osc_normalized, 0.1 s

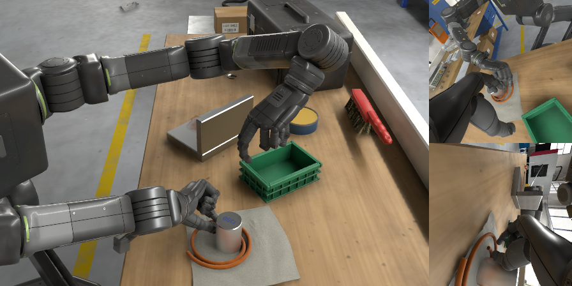R 444 298 845, 43 55 -71, -79 62 0, 5, tips 15 32 124, 16 61 126, 6 44 74, -10 41 63, -22 40 57. L 464 421 973, 0 0 -100, 27 96 0, 75, tips 15 -2 124, 24 -92 126, 6 -92 125, -10 -40 66, -21 -39 60. Camera 886 -175 1503, -56 59 -58, 73 68 0

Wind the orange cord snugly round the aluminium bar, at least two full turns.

[0.002, 0.002, 0.003, 0.000, 0.000, 0.000, 0.88, 0.000, 0.000, 0.000, 0.000, 0.000, 0.000, 0.000, 0.000, 0.000, 0.000, 0.001, 0.008, 0.000, 0.000, 0.000, 0.000, 0.000, 0.000, 0.000, 0.000, 0.000, -0.56, 0.000, 0.000, 0.000, 0.000, 0.000, 0.000, 0.000, 0.000, 0.000, 0.000, 0.000, 0.000, 0.000, 0.000, 0.000]
